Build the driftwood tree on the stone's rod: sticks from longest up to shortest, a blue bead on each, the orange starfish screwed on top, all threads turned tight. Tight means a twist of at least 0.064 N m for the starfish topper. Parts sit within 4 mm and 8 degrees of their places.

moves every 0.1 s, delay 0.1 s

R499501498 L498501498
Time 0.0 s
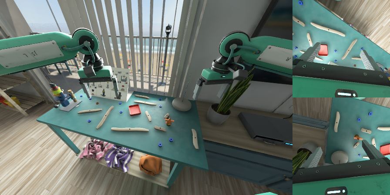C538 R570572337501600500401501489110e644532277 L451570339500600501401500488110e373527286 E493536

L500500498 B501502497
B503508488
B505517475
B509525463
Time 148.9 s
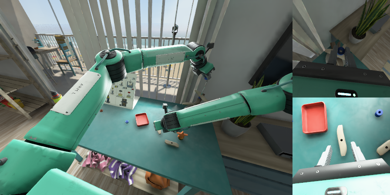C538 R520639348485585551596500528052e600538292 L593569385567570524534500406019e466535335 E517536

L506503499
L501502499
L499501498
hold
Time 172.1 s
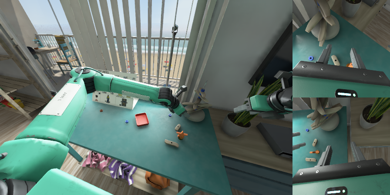C538 R606582324509585552599500483052e651531212 L558613352571569514519500402052e427553343 E517536

L466531468499520500500
L467530469500519500500
L467529470500519500500
L469527472500518500500
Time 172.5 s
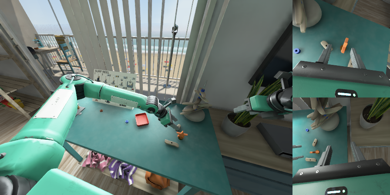C538 R606582324509585552599500483052e651531212 L544626339572569493490500401052e414561341 E517536

L472525475500516500500
L479519480500512500500
L487512487500508501500
L494506493500504501500
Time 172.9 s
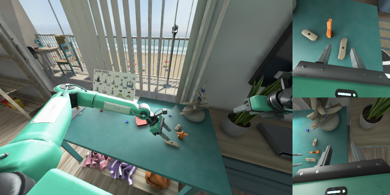C538 R606582324509585552599500483052e652531212 L532636330569569477468500405052e404572338 E517536

hold
hold
hold
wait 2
L499501500
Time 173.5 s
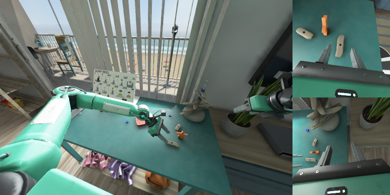C538 R606582324509585552598500483052e651531213 L531637328567569474464500407052e403573338 E517536

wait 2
L499501498
hold
L500502498
L504505496
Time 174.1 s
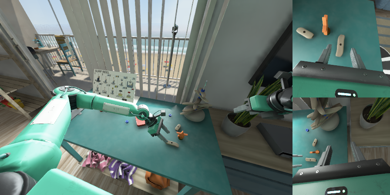C538 R606582324509585552599500483052e651531213 L531638329567569474464500407052e403573338 E517536

L509511494
L516520492e526517507
L519526491e529520507
L513524493e523521504
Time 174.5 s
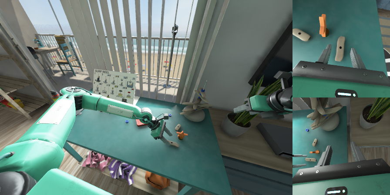C538 R606582324509585552598500483052e651531213 L537645326567569474464499407052e411576340 E517536

L504518496
L499509498
hold
hold
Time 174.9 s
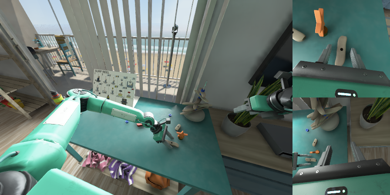C538 R606582324509585552599500483052e651531212 L538650326567569474464499407052e413579340 E517536

L500501498501500500460
L500501498501500500460
L499501498500500500460
hold
